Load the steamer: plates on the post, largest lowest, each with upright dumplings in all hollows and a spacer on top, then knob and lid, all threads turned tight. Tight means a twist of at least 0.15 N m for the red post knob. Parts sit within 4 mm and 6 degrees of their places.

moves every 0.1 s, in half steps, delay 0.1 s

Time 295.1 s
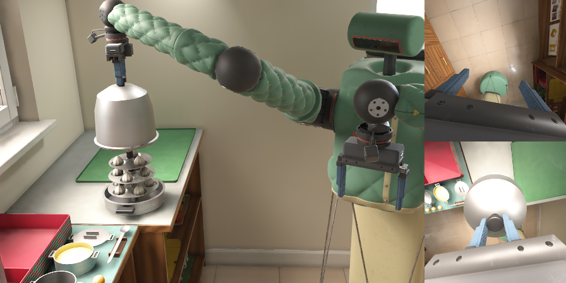C522 R421606642500600500508500600033e513578563 L575635485500600500416500554110e700598471

hold
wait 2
R503504503
R503516503
R503540503
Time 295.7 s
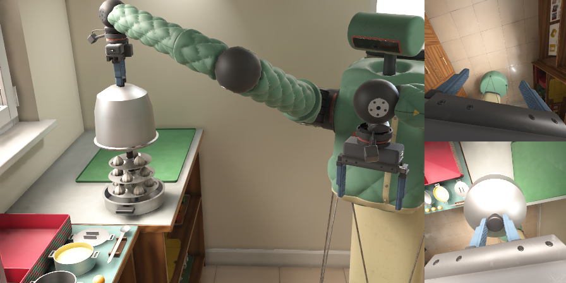C522 R421607642499600500508500600033e513579562 L575635485500600500416500554110e699598471

R501560503e497538481
R502580501501500498500e496546479
R504590501e494556476
R504598501e493560475
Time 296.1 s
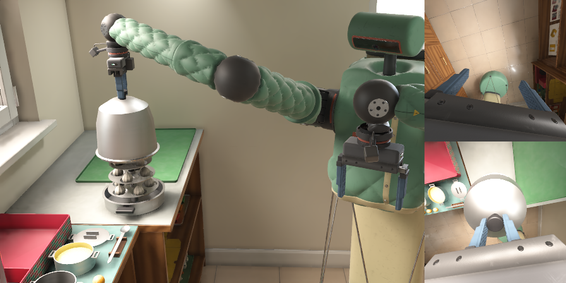C522 R421624642500600500507500600033e512587559 L575635485500600500416500554110e699598471

R503592503e491558479
R501578503e494550483
R501570503e495548485
R504552501
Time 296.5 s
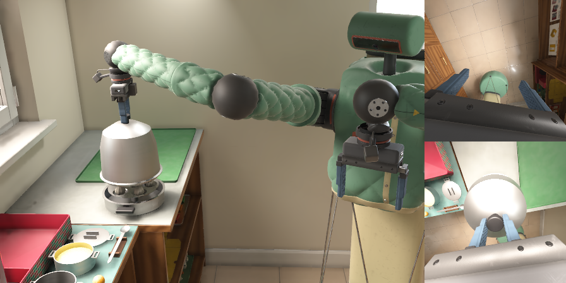C522 R420641642500600500508500600033e510596556 L575635485500600500416500554110e700598471

R504540501
R502524501
R501512503
R502502501
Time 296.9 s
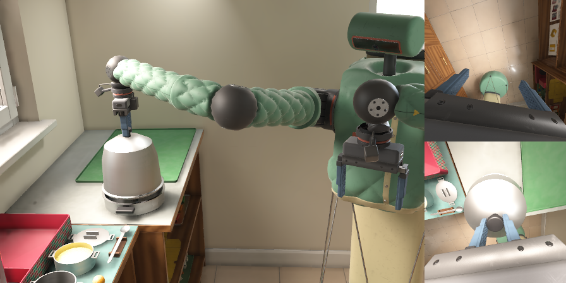C522 R420650642500600500507500600033e509601555 L575635485500600500416500554110e700598471

hold
R504494501
hold
hold
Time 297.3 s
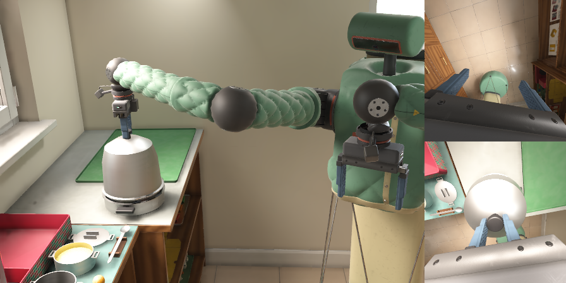C522 R421651642500600500508500600033e509601555 L575635485500600500416500554110e700598471

hold
R502496501
R500498500
R502502501
R502504501
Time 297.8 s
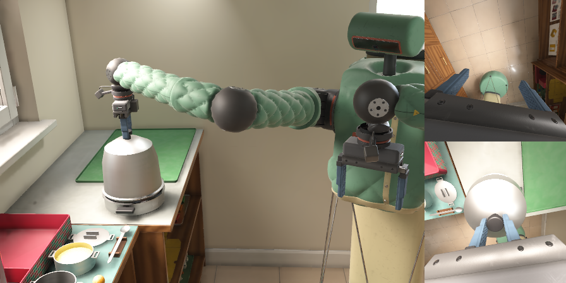C522 R421651642500600500508500600033e509601555 L575635485500600500416500554110e700598471

R502506501
R501506503
R501506503
R502504501
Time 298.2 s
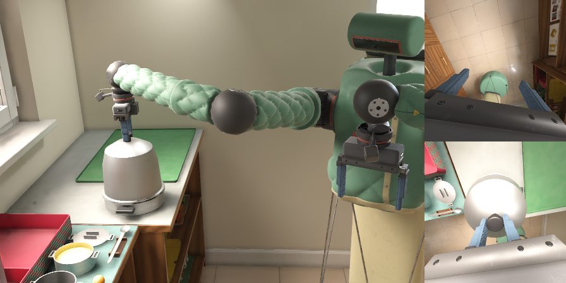C522 R420654642500600500508500600033e509603554 L575635485500600500416500554110e699598471

hold
R504498501500500500500
hold
R501498503
R501500503500500500537
hold
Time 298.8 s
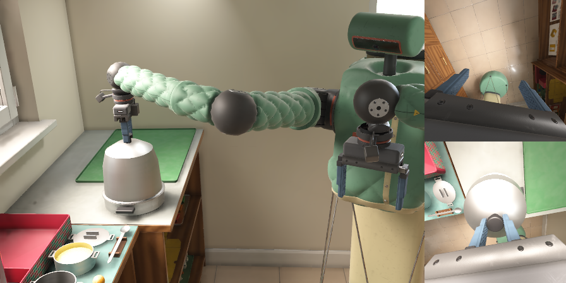C522 R421654642500600500508500600033e509603554 L575635485500600500416500554110e699598471

hold
hold
hold
hold
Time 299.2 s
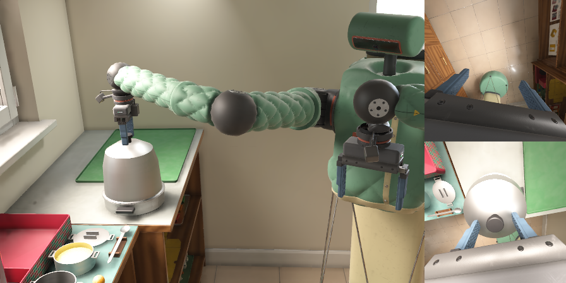C522 R421655642500600500508500600070e509603554 L575635485500600500416500554110e699598471

R501494503500500500540
R501486503e505496498
R502476501
R504454501
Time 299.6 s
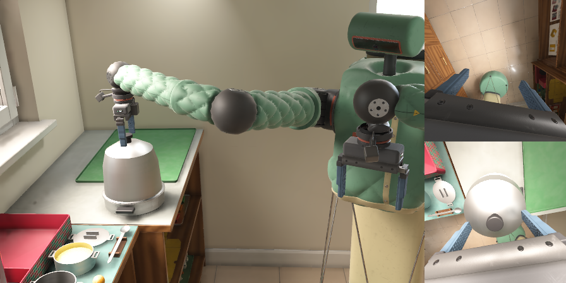C522 R421651642500600500508500600110e509601555 L575635485500600500416500554110e699598471

R508436501
R527428502e523470496
R546430503
R563434504
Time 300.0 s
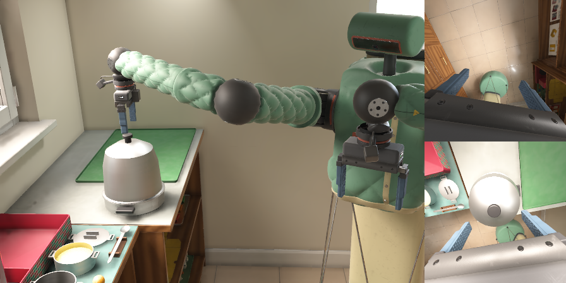C522 R426639642500600500508500600110e514594555 L575635485500600500416500554110e700598471

R568442501
R562452501e545482484
R547462501
R531474504
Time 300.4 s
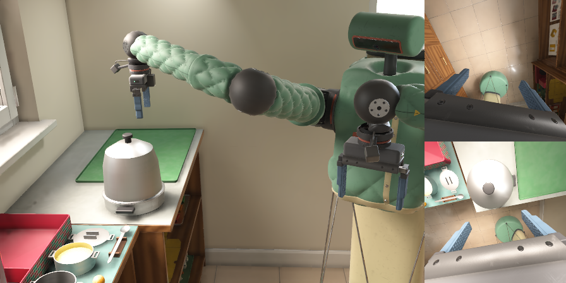C522 R438629642500600500508500600110e523588552 L575635484500600500416500554110e699598471

R518484503
R509494504
hold
hold
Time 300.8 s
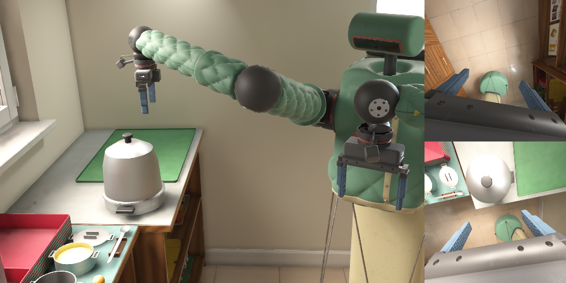C522 R441627642500600500508500600110e524588552 L575635485500600500416500554110e699598471

hold
hold
hold
R499500504
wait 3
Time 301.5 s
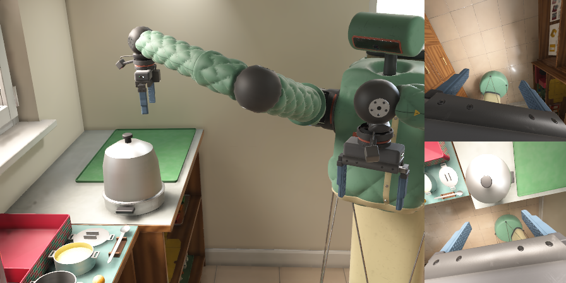C522 R441627642500600500508500600110e524588552 L575635485500600500416500554110e699598471

hold
hold
hold
hold
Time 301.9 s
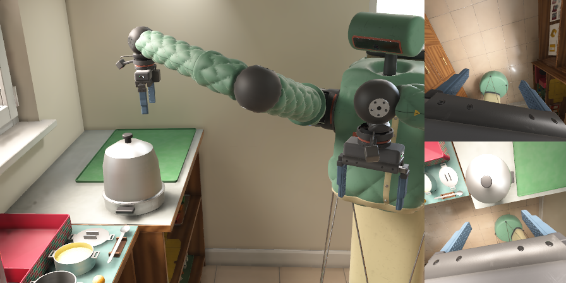C522 R441627642500600500508500600110e524588552 L575635485500600500416500554110e699598471

hold
hold
hold
hold
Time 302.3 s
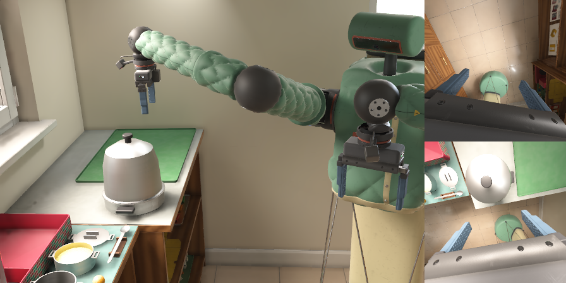C522 R441627642500600500508500600110e524588552 L575635485500600500416500554110e699598471

done
